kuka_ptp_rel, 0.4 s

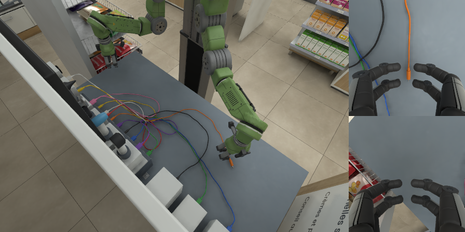R joints 9 -9 0 125 112 157 43, 350 -241 72, 0 0 -100, 50 86 0, 15, tips 19 -16 130, 18 16 130, -18 16 131, -18 -16 131. L joints 62 -19 59 58 139 121 46, 263 537 46, 0 -1 -100, -86 51 -1, 23, tips 19 20 131, 18 -19 131, -18 -20 131, -18 19 131. Torso joints 833. Base. Camera 633 580 821, -35 -38 -85, -74 67 1

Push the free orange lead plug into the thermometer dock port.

R: PTP_REL {A1 -0.06, A2 -0.03, A3 0.02, A4 0.03, A5 -0.05, A6 0.04, A7 0.02}
R: GRIP(15.3)
L: PTP_REL {A1 0.68, A2 0.38, A3 -0.60, A4 -0.08, A5 0.62, A6 -0.78, A7 0.40}
L: GRIP(23.3)
